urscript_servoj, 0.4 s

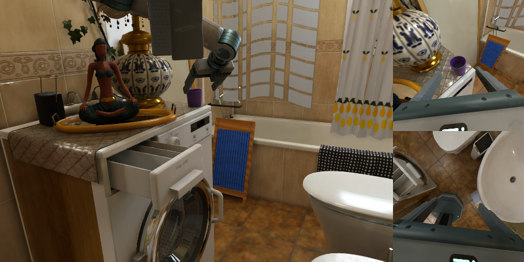R joints 89 35 -79 124 95 -99 89, 483 -128 1101, 0 0 -100, 0 -100 0, 128. L joints 86 32 -125 52 -116 89 -53, 712 607 942, -12 80 -59, 99 15 -1, 107. Torso joints 787. Camera 430 -424 1100, 23 93 -29, 97 -26 -4
servoj([1.5583, 0.6123, -1.3749, 2.1597, 1.6648, -1.7344, 1.5543]) # right
rq_move(0) # right
servoj([1.5043, 0.5653, -2.1774, 0.9095, -2.0223, 1.5461, -0.9172]) # left
rq_move(42) # left
set_torso([0.787])

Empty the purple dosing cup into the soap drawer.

servoj([1.5586, 0.6114, -1.3750, 2.1594, 1.6651, -1.7346, 1.5549]) # right
servoj([1.4481, 0.5759, -2.1804, 0.8214, -2.0324, 1.4669, -0.9563]) # left
